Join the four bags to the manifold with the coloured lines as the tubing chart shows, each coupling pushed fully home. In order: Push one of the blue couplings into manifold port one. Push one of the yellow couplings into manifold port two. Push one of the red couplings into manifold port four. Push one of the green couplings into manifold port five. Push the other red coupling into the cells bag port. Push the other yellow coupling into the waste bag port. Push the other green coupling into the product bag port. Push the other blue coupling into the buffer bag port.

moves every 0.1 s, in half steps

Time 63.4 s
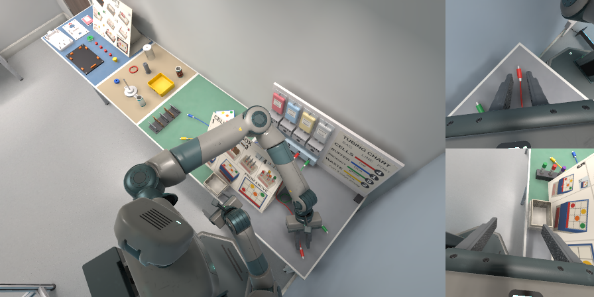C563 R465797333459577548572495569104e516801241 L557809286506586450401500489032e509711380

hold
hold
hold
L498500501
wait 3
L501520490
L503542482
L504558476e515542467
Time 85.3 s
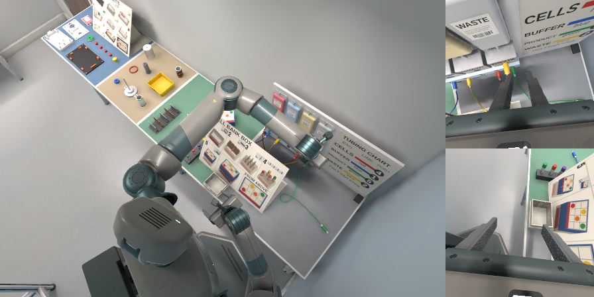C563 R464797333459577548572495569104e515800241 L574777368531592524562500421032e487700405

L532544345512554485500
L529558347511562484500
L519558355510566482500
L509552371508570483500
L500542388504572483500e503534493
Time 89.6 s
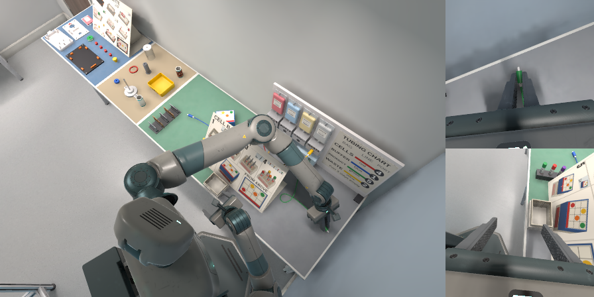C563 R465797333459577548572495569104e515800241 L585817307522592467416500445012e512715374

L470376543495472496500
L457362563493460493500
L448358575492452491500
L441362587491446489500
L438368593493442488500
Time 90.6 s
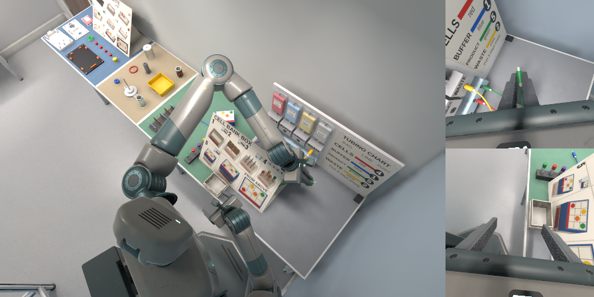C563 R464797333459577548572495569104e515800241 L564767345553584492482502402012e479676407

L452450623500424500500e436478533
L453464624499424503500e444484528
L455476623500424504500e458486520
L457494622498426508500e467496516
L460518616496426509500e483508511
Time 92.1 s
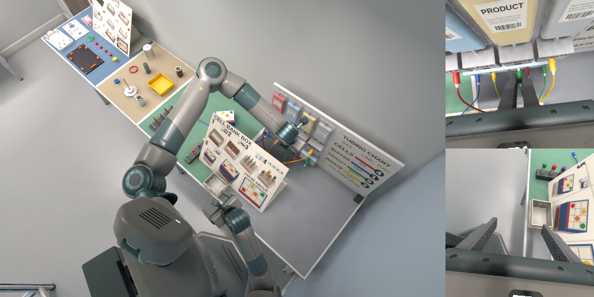C563 R464797333459577548572495569104e515800241 L557782392527592528572500431012e473685413

L499498498
L499498498
hold
hold
L502496499
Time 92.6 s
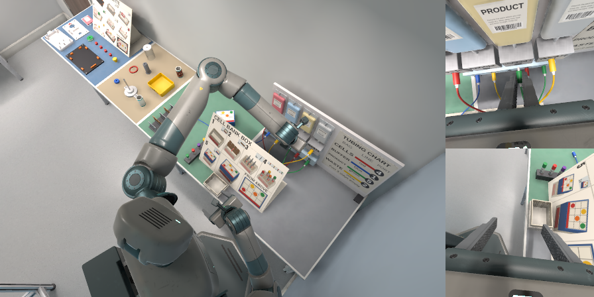C563 R464797333459577548572495569104e515800241 L557783392527592528572500431012e473685413

L506496501
L509496506
L511498507
L510498508
L510496508
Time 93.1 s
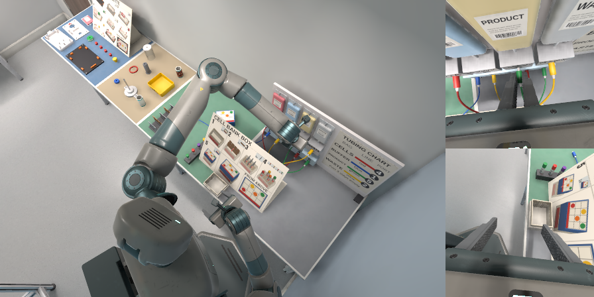C563 R464797333459577548572495569104e515800241 L558782393527592527572500431012e473685413

hold
hold
hold
hold
L510498508
L515498512
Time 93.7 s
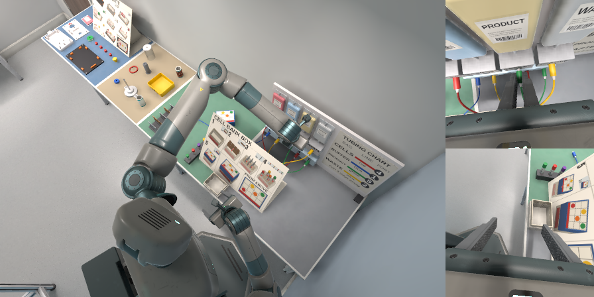C563 R464797333459577548572495569104e515800241 L559782394526593527572500431012e473685413

L516498514
L517498515
L518498517
hold
hold
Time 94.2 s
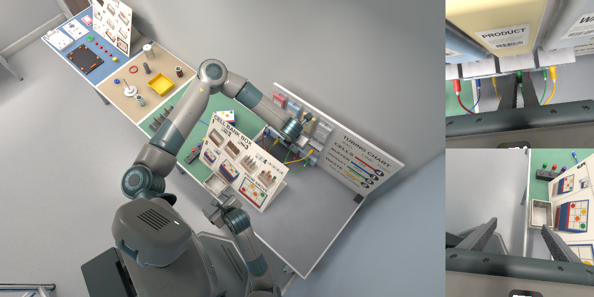C563 R464797333459577548572495569104e516800241 L560782395525593526572500431012e474686413

hold
L504498502
L497498495
L496498493
hold
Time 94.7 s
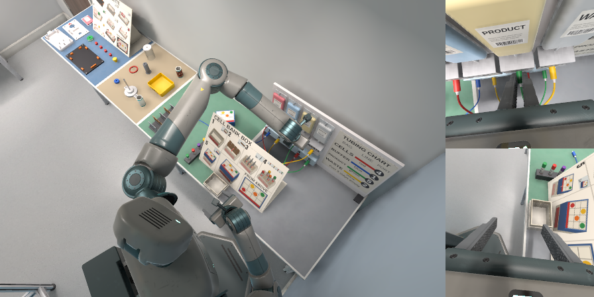C563 R465798334459577548572495569104e516800241 L560783395527592528572500431012e473686413

hold
hold
L497496495500500500520
hold
hold
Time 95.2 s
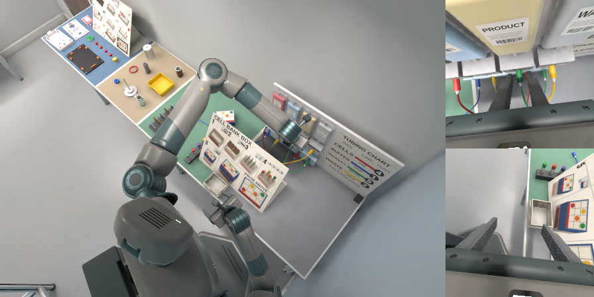C563 R464797333459577548572495569104e515800241 L560782394527592528572500431032e473686413

L498498497
L492484498500498500500e499488498
L477460501502494499500e483470503
L446442520502486499500
L410444548502476496500
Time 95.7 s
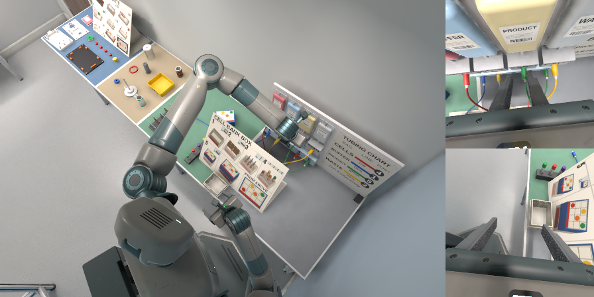C563 R465797333459577548572495569104e515800241 L555776396526592530575500434032e470682414

L379462579504464495500e392484547
L363486601506458494500e377498549
L358504612506454494500e379512544
L358512616504450495500e374520540
L358512616505448497500e375530534
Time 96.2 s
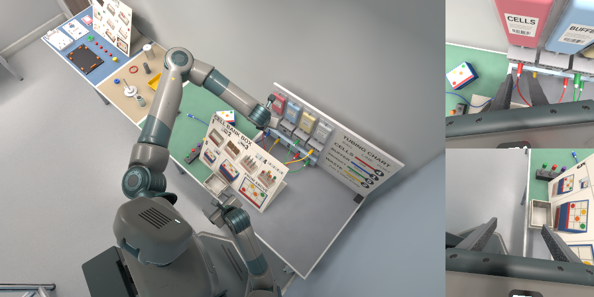C563 R464797334459577548572495569104e515800241 L526775418520590540592497461032e444681424

L355508615504446500500e373544528
L353504615506442501500
L350500614504438502500
L349500612504434502500e399526505
L348504608503430505500e408522501
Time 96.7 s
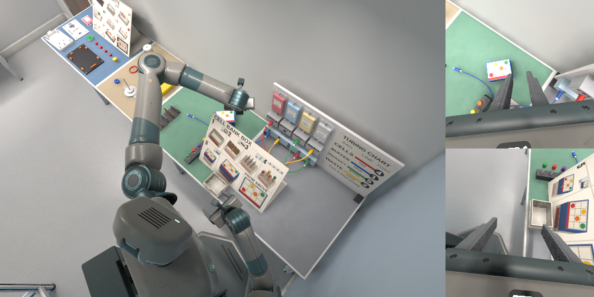C563 R464797334459577548572495569104e516800241 L495776443501589546600497503032e418689428

L346514600503426505500e425520498
L344526590503424505500e431532496
L342542576503422505500e433540495
L341556558503422505500
L340574535503422505500
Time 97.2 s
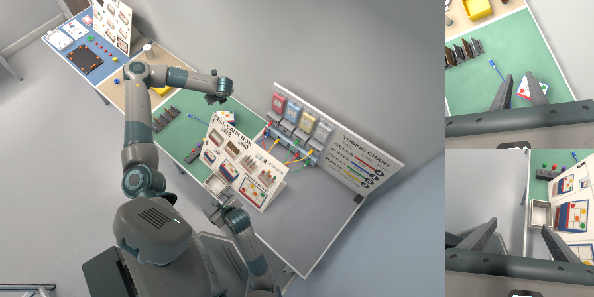C563 R464797334459577548572495569104e516800241 L462784460473588539583500556032e402696427

L343588514505426504500
L357596498505432504500
L375596494502444503500
L405586496501460502500
L433572500501476502500
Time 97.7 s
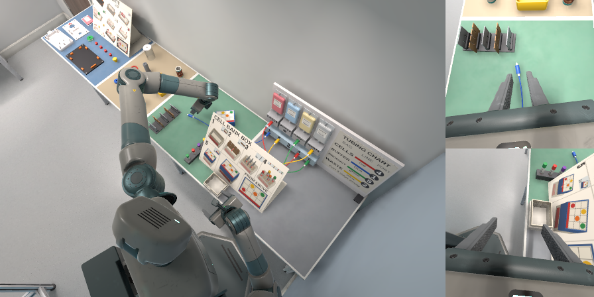C563 R464797333459577548572495569104e516800241 L436804461457587526552501585032e393703425

L462550500500488500500
L483526499
hold
hold
hold
L492518503502500499500
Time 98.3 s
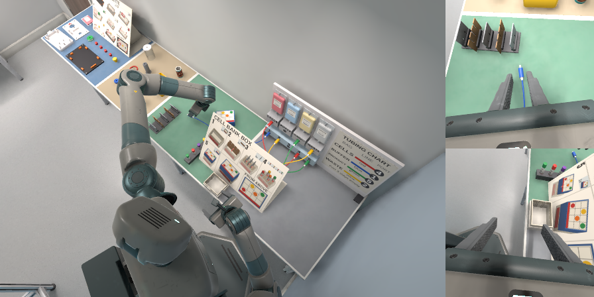C563 R464797333459577548572495569104e516800241 L432809461456587524549501587032e393705425

L486540509
L481556512
L481556512
L484546508
L487534506
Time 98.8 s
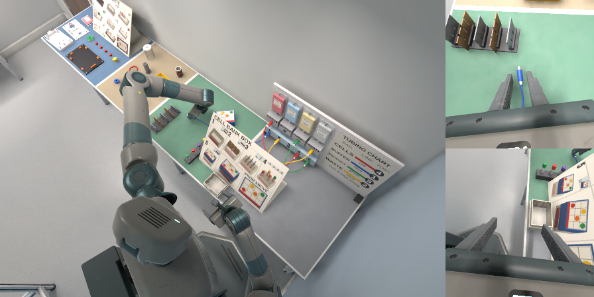C563 R464797334459577548572495569104e516800241 L429819464456587524549500587032e395708425

hold
L496506500
hold
L499500498502500499468
hold
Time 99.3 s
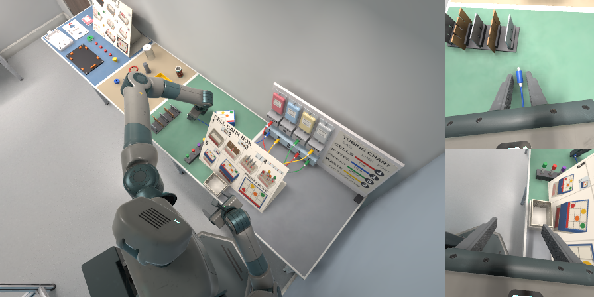C563 R464797333459577548572495569104e516800241 L428822464457587525549500587016e396709425

hold
hold
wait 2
L503470501500504500500
L512436500498508501500
L532392499498520501500
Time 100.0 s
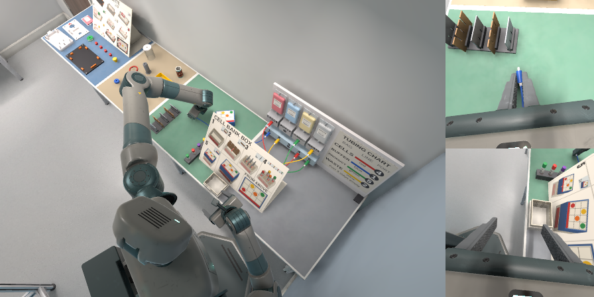C563 R464798334459577548572495569104e516800241 L429818465457587526551500586012e394708425

L555366494499530503500
L582354491501544502500
L603354487501554502500
L620362481501562502500
L632374473502566503500e536466508
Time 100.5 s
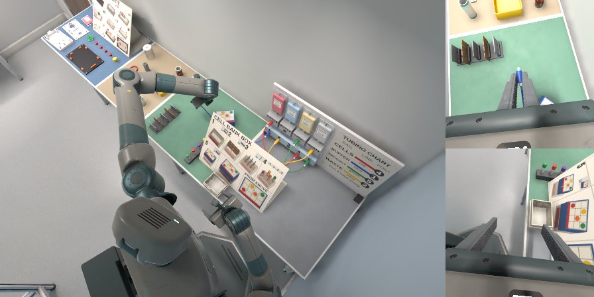C563 R464797333459577548572495569104e516800241 L446790463467587538575500566012e390702424

L643390457502570503500e551466513
L651406440504572502500e563466514
L656424425503572501500e572466513
L658440417502572499500
L658452409500570500500
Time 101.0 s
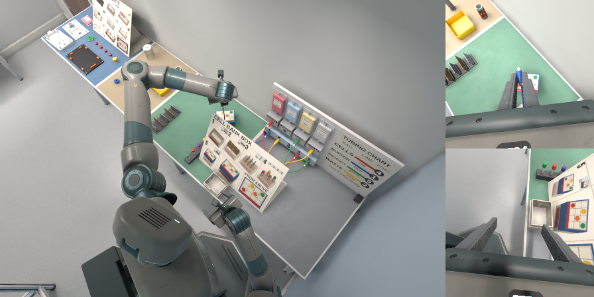C563 R464798333459577548572495569104e516800241 L477771451489585551598500520012e403695427

L659464404500570500500
L658480398499570498500e602478504
L655494390497568499500e603478501
L649510384497566499500e611490496
L643524378497564499500e615500491
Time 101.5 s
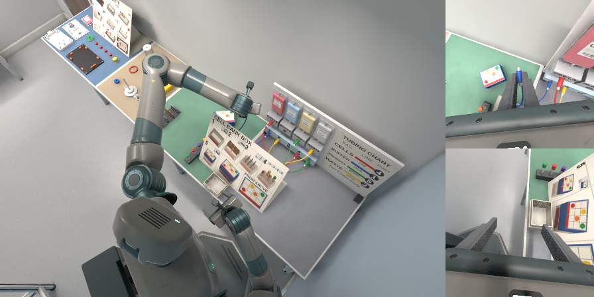C563 R464797333459577548572495569104e516800241 L510768431514586550596501471012e424690428

L635538377497560499500e611506489
L627546379497558499500e606512485
Re501498502 L612548396497550499500e597520481
L593548419497540499500e579526483
Re502494499 L572544450497528499500e560524486
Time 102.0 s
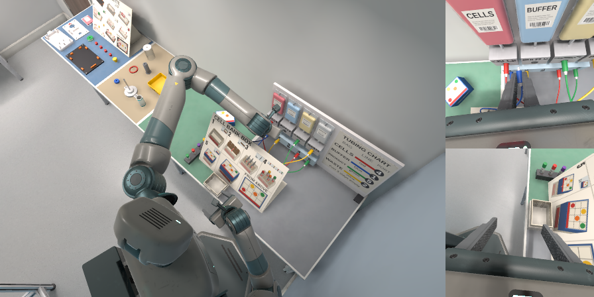C563 R465797333459577548572495569104e516801241 L536777408531586540577501436012e447693425

L551540472497518499500
L530524491
hold
L503502498
hold
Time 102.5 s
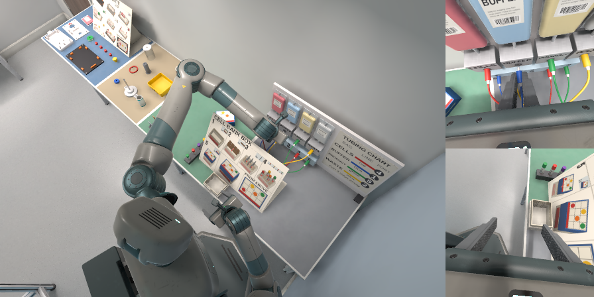C563 R464797334459577548572495569104e516800241 L543782405535587536572500430012e452696423

hold
hold
L498498497
L498498497
hold
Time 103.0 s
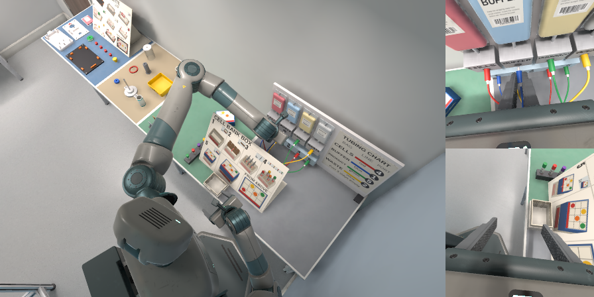C563 R464797333459577548572495569104e516800241 L543782405535587536572500430012e452696423

hold
hold
hold
hold
hold
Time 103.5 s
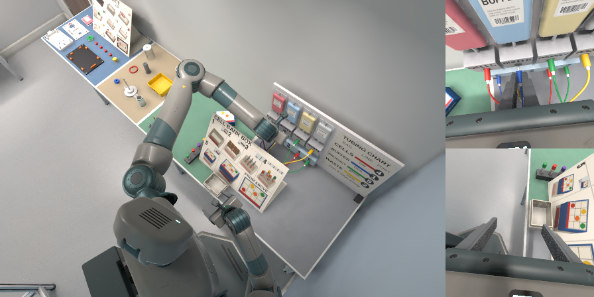C563 R464797333459577548572495569104e516800241 L543782405535587536572500431012e452696423

hold
L502496499
L504496502
L509496506
L510496508
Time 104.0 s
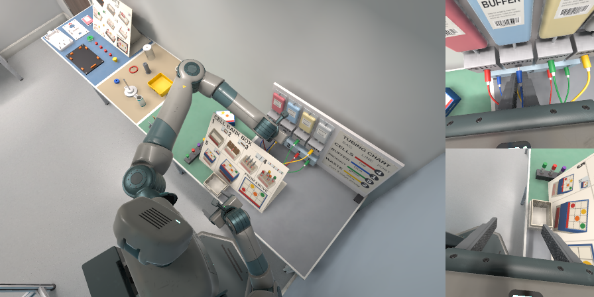C563 R464797333459577548572495569104e516800241 L544782406534587536572500431012e452696423

L511496510
L510496508
hold
hold
L506496506
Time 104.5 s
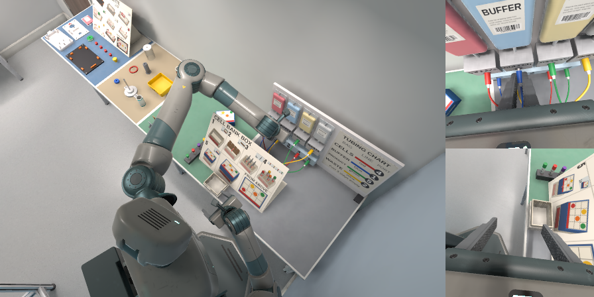C563 R464797333459577548572495569104e516800241 L545782407534587535572500430012e453696423

hold
hold
L510496508
L512496511
L516496514
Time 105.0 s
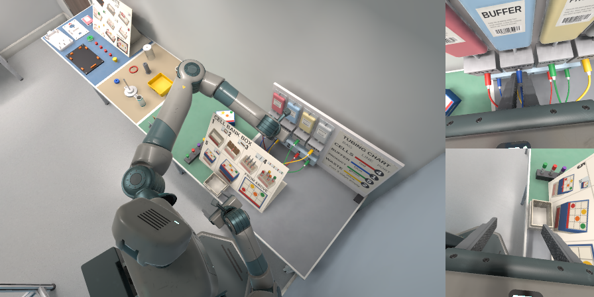C563 R464797333459577548572495569104e516800241 L545782407533588535572500430012e453696423

L518496517
L518496517
L516496514
L513496513
L512496511
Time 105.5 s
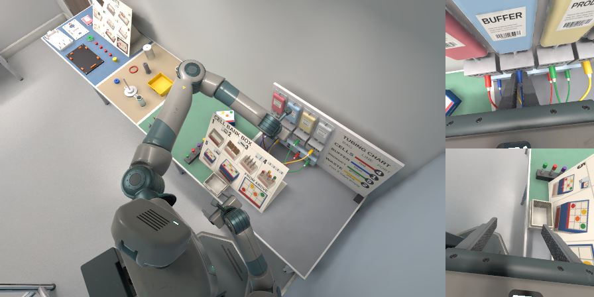C563 R464797333459577548572495569104e516800241 L546782408533588534572500430012e454696423

L505498504
L498498497
L497498495
hold
hold
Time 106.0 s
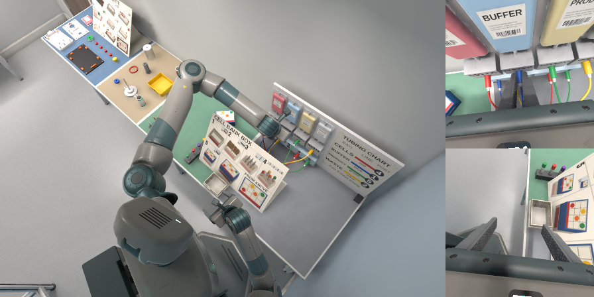C563 R465797334459577548572495569104e516800241 L546782408534587536572500431012e453696423

hold
L497496495502500499520
hold
L498496497
hold
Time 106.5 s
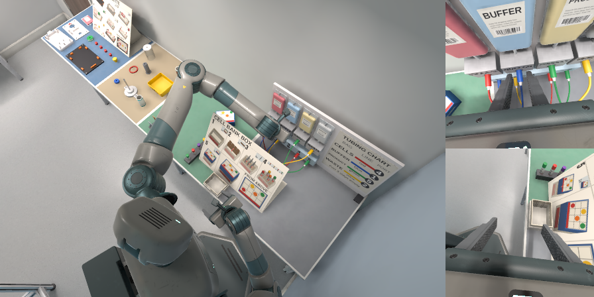C563 R464797333459577548572495569104e516800241 L546782408535586536572500431032e453696423

L494482494500502500500e492486503
L485456488499506498500e475470506
L468428487497518495500
L448412493493538488500
L431418503488554484500
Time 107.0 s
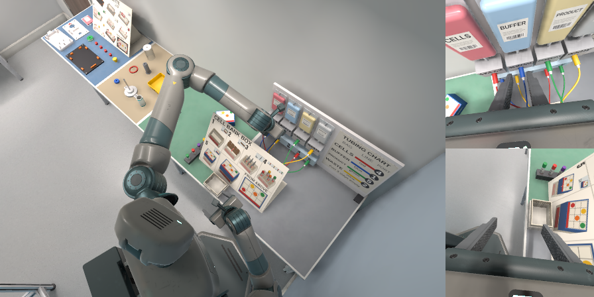C563 R465797333459577548572495569104e516801242 L540771406542586529562496422032e443691425

L422432511484566482500
L423448513482568483513e311502508
L428454510483564485500e333500497
L432456505483558485500
L430460502483556487500
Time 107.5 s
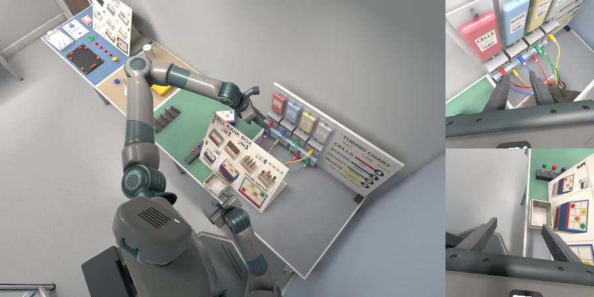C563 R464797333459577548572495569104e516800241 L524761409558582496520481404045e406691427

L427462501481554488500
L423464502479556490500
L416468501477560491500e438536487
L407472502475566494500
L397472506473570496500
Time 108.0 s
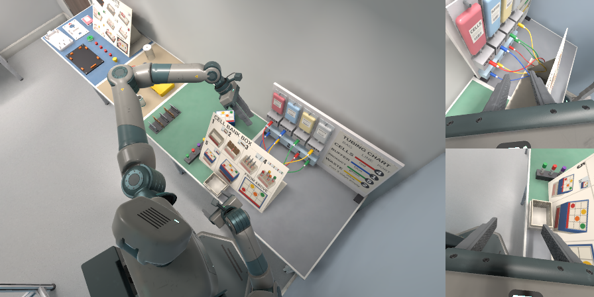C563 R464797334459577548572495569104e516800241 L507755410553575460478466409045e388698424

L392472509471572499500
L397478509472570501500
L407486502475564502500
L433504488482548505500
L458516475489532505500
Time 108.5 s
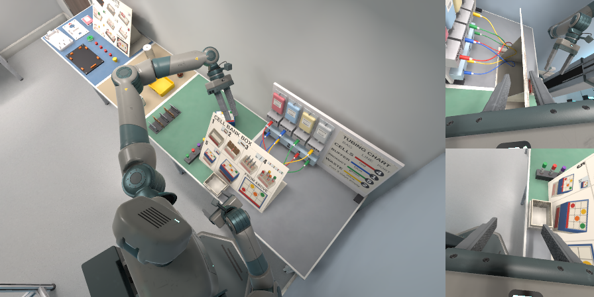C563 R464797334459577548572495569104e516800241 L488752412529565429443452433045e391699425

L480518472493518504500
hold
hold
hold
hold
L503514482503500501500
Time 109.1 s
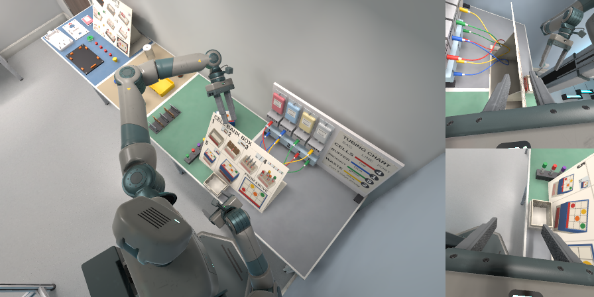C563 R464797333459577548572495569104e516800241 L487754409524563426440450438045e393700425

L509528466504500502500
L512540452
L515544445
L515544445
L516542447
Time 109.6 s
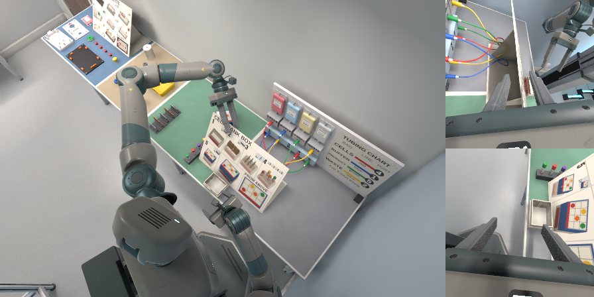C563 R464797333459577548572495569104e516800241 L489762401523565427441450437045e394702425

L513534456
L509524466e512500504
L503512479
hold
hold
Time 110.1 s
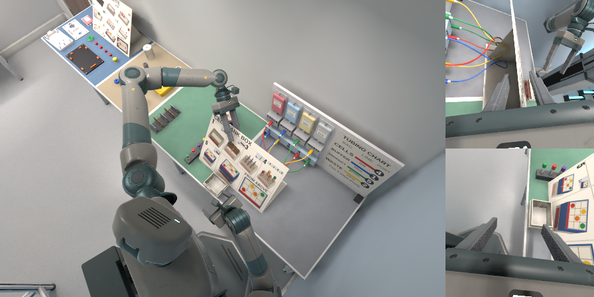C563 R464797333459577548572495569104e516800241 L491767395523565427441450437045e396702426

L499498498500500500460
L499498498500500500460
L501498497500500500473
hold
hold
hold
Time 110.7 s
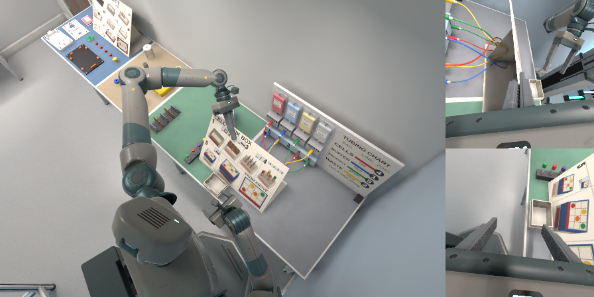C563 R464797333459577548572495569104e516800241 L491767395523564427440450437003e396702426

L514498500
L528498503501496502500
L544498505503494501500
L550498508
L553498509503492501500
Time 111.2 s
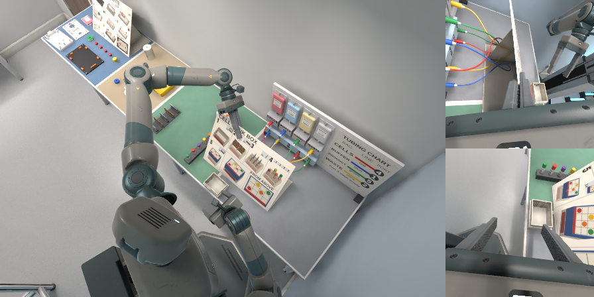C563 R464797333459577548572495569104e516800241 L498767396524564427441450436003e401702427

L553498509501492502500
L553498509501492502500
L553498509501492502500
L554498511503492501500
L553500509503492501500
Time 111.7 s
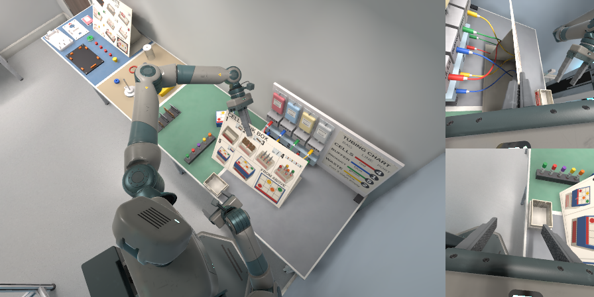C563 R464797333459577548572495569104e516800241 L509767399527564428444449434003e410703428

L550500508503492501500e540494503
L542498507503492501500
L529500505
hold
hold
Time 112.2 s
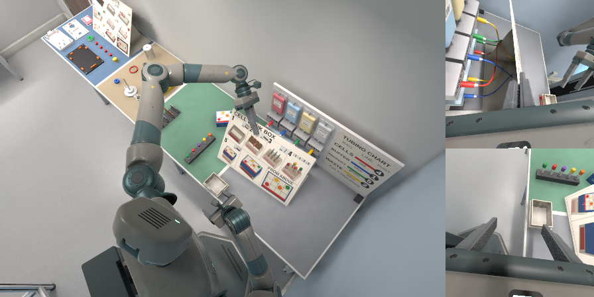C563 R464797333459577548572495569104e516800241 L516767400528564428446449433003e417702428

hold
hold
L501498497500500500500
hold
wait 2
L500498496502500499540
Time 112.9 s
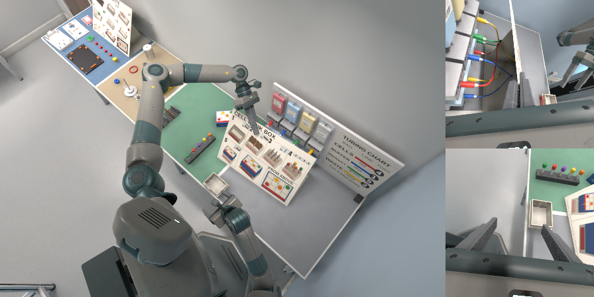C563 R464797334459577548572495569104e516800241 L516767400528564428446449433003e417702428

L500498496500500500540
L500498496500500500540
L498498497500500500512
L496496498
L491482515504496500500
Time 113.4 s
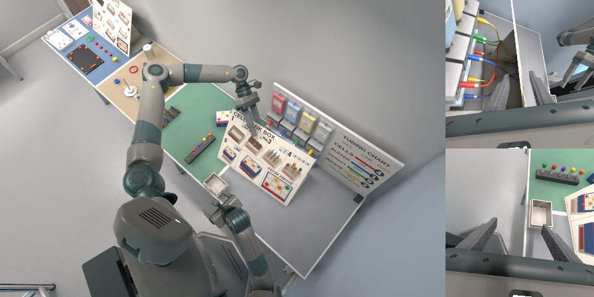C563 R465797333459577548572495569104e516800241 L516767400528564428446449433045e417702428

L486464537
L478444562
L472430575500498500500
L466424581
L466422581
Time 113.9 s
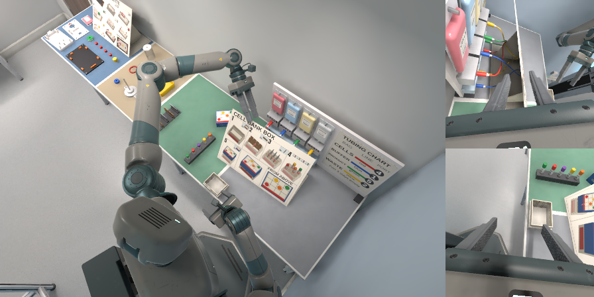C563 R464797334459577548572495569104e516800241 L511755414530565430447450431045e413699428

L472432568
L478446552
L486466530
hold
hold
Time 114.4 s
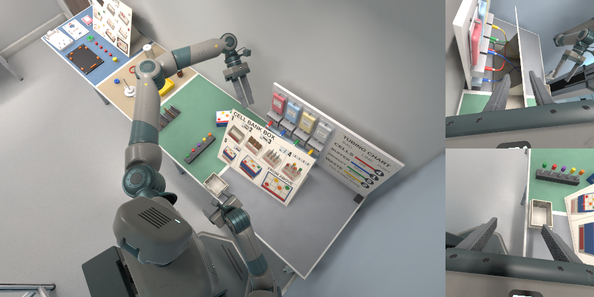C563 R464797333459577548572495569104e516800241 L507747423530565430447450432045e413697428

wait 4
L498498494
Le504492500
hold
hold
hold
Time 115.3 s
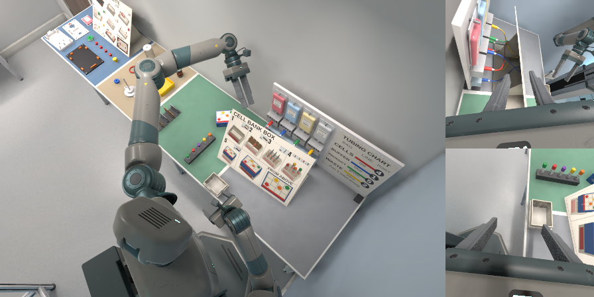C563 R464797333459577548572495569104e516800241 L507747423530565430447450432045e413696428

hold
hold
hold
hold
hold
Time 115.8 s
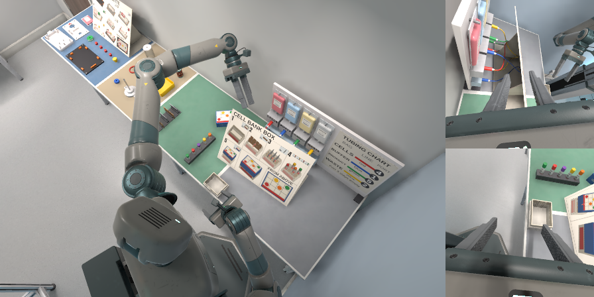C563 R464797333459577548572495569104e516800241 L507747423530565430447450432045e413696428

hold
hold
hold
hold
hold
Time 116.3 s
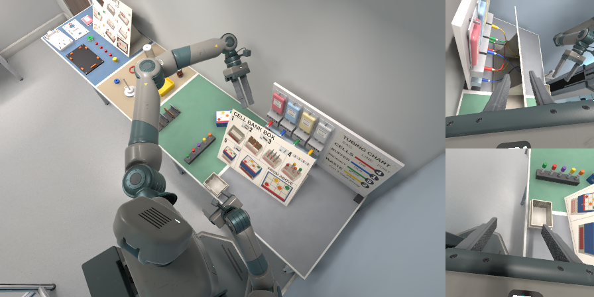C563 R464797333459577548572495569104e516800241 L507747423530565430447450432045e413696428

done
